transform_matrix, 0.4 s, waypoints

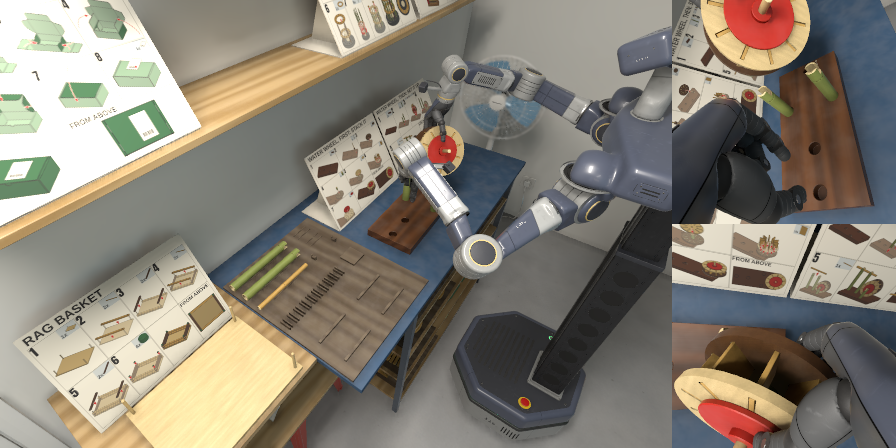R 560 -7 296, -40 29 -87, 76 -42 -49, 61, tips 15 6 124, 21 83 126, 4 82 126, -13 80 122, -27 79 109. L 492 258 250, 0 0 -100, -34 94 0, 15, tips 15 -26 124, 15 -68 125, 6 -43 75, -10 -40 67, -21 -39 60. Base. Camera 91 1140 990, 47 -57 -67, -79 -61 -2
right matrix: 0.509 0.765 -0.395 0.560 0.859 -0.421 0.291 -0.007 0.056 -0.488 -0.871 0.296; gripper: 0.061; thumb: 0.015 0.006 0.124; index: 0.021 0.083 0.126; middle: 0.004 0.082 0.126; ring: -0.013 0.080 0.122; little: -0.027 0.079 0.109
left matrix: -0.939 -0.345 -0.004 0.492 -0.345 0.939 0.002 0.258 0.003 0.003 -1.000 0.250; gripper: 0.015; thumb: 0.015 -0.026 0.124; index: 0.015 -0.068 0.125; middle: 0.006 -0.043 0.075; ring: -0.010 -0.040 0.067; little: -0.021 -0.039 0.060
base: 0.000 0.000 0.000

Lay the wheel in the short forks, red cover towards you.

right matrix: 0.146 0.973 -0.181 0.560 0.989 -0.136 0.063 0.025 0.037 -0.189 -0.981 0.309; gripper: 0.046; thumb: 0.014 0.020 0.123; index: 0.021 0.073 0.125; middle: 0.004 0.077 0.125; ring: -0.012 0.077 0.122; little: -0.026 0.077 0.109
left matrix: -0.939 -0.345 -0.004 0.491 -0.345 0.939 0.002 0.258 0.003 0.004 -1.000 0.250; gripper: 0.014; little: -0.022 -0.039 0.059
